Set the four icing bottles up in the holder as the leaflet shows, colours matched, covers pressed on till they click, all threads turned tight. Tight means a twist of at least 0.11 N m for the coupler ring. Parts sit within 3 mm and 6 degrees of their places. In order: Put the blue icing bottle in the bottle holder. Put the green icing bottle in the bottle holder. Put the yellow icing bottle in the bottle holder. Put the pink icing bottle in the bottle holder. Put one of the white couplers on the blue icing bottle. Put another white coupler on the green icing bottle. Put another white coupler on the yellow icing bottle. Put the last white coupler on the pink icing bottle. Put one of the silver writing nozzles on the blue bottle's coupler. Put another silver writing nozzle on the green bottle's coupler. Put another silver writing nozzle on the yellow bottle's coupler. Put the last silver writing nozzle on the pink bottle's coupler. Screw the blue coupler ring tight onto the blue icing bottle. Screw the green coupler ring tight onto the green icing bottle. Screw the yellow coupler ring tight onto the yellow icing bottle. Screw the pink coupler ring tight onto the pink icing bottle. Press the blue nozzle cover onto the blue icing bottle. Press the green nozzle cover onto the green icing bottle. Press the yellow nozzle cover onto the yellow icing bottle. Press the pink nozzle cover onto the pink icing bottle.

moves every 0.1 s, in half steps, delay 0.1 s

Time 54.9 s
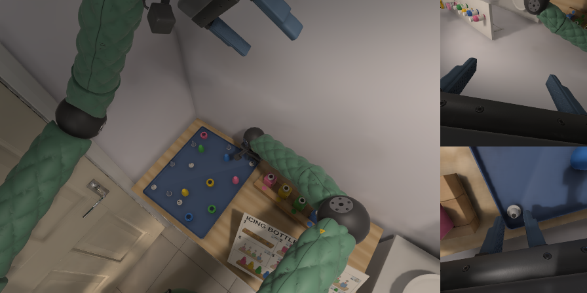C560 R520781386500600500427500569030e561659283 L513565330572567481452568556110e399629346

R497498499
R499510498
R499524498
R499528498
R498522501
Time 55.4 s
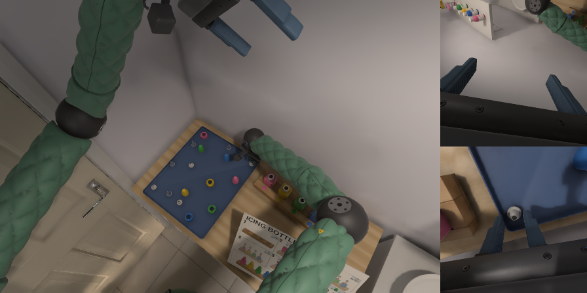C560 R520783386500600500427500569030e560661284 L513565329572567481452568556110e399629346

R497510499
hold
hold
R499496498500500500470
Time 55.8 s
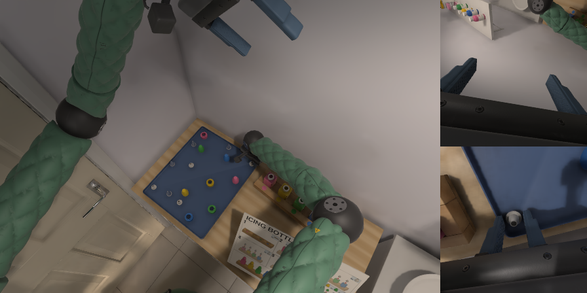C560 R520787386500600500427500569030e559663284 L513565330572567481452568556110e399629346

hold
hold
hold
R497494499
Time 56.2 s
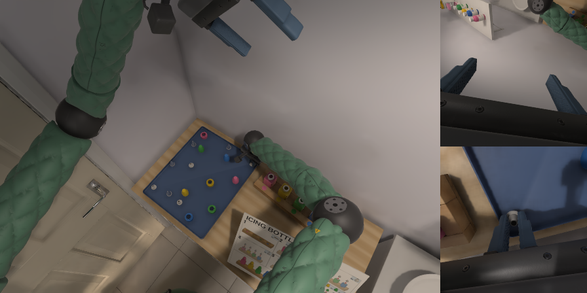C560 R521787386500600500427500569014e559663284 L513565329572567481452568556110e399629346

R497478499
R497458497
R499428496
R500406494
